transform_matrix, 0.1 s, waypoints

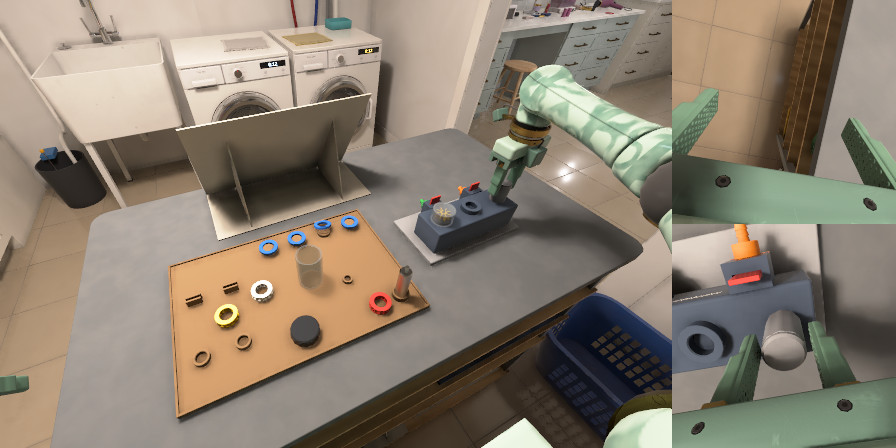R 500 -612 114, 0 -1 -100, 5 -100 1, 43. L 476 363 80, 42 0 -91, 0 -100 0, 110. Base. Head -25 44. Camera 161 -35 526, 65 -30 -70, -42 -91 0
right matrix: 0.999 0.049 -0.005 0.500 0.049 -0.999 -0.011 -0.612 -0.005 0.011 -1.000 0.114; gripper: 0.043
left matrix: 0.906 -0.001 0.424 0.476 -0.001 -1.000 0.000 0.363 0.424 0.000 -0.906 0.080; gripper: 0.110
base: 0.000 0.000 0.000
head: -0.437 0.769

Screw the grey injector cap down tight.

right matrix: 0.947 0.320 -0.007 0.500 0.320 -0.947 -0.010 -0.612 -0.010 0.007 -1.000 0.114
left matrix: 0.911 -0.001 0.412 0.476 0.001 -1.000 -0.004 0.363 0.412 0.004 -0.911 0.080
head: -0.434 0.772
